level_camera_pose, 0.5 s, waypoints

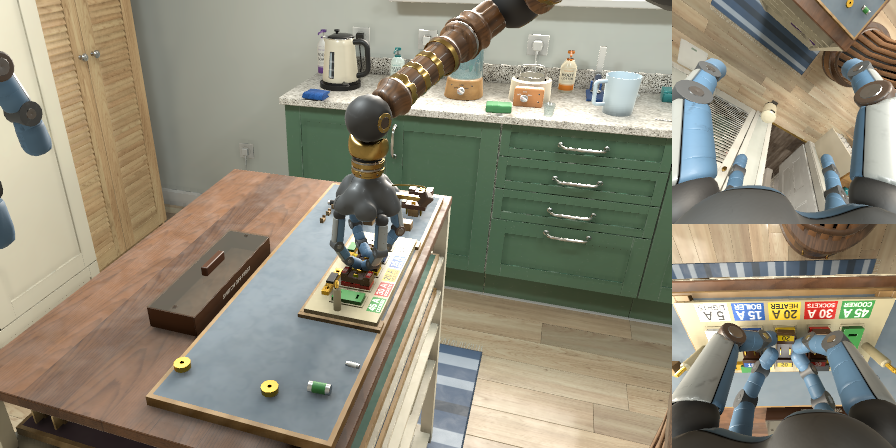R 50 601 1000, 0 100 0, -91 0 -41, 28, tips 0 -25 177, 19 11 174, 7 23 175, -16 -8 172. L -296 153 354, 0 100 0, 49 0 87, 195, tips 0 110 179, 110 0 179, 0 -110 179, -110 0 179. Base. Camera 664, -1 46 89, 100 2 0
R513650500500600500409500459028t500500500i500500500m500500500r500500500 L426538339500600500549500587195t500500500i500500500m500500500r500500500 B500500500

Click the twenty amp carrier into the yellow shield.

R513650500500600500409500459039t500495499i507499500m500506500r494501500
